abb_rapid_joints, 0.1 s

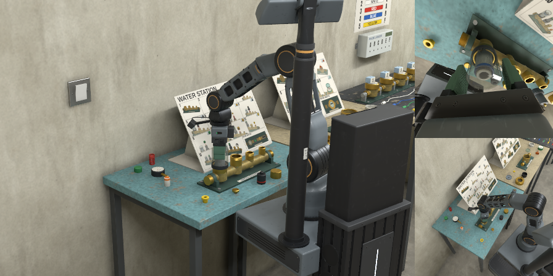R joints -15 7 121 0 52 144, 408 94 122, 0 0 -100, 78 -62 0, 67. Torso joints 481. Camera -1162 1212 885, 78 -53 -35, -56 -83 0
MoveAbsJ [-15.1,7.2,121.3,0.0,51.7,143.5], vmax, fine, tool0;
g_MoveTo 67.1;
Set_torso [480.8];

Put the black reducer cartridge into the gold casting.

MoveAbsJ [-15.0,4.7,119.8,0.0,55.6,144.4], vmax, fine, tool0;
g_MoveTo 73.1;
